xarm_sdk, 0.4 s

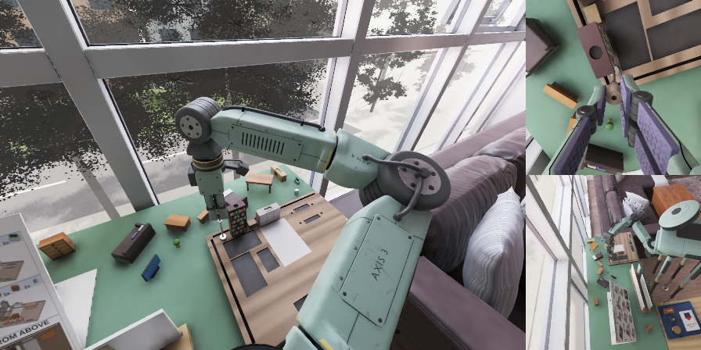R 610 85 143, 0 0 -100, -100 -9 0, 15. Base. Head -4 37. Camera 243 -6 531, 80 -6 -60, -7 -100 0
arm.set_servo_cartesian([609.7, 84.7, 142.8, -179.9, 0.0, -84.8])
arm.set_gripper_position(108)
base.move(0.0, 0.0, 0.0)
head.move(-4.0, 37.1)

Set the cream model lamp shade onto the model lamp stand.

arm.set_servo_cartesian([608.8, 85.7, 135.8, -179.9, 0.0, -84.8])
arm.set_gripper_position(3)
base.move(-0.1, -0.1, 0.0)
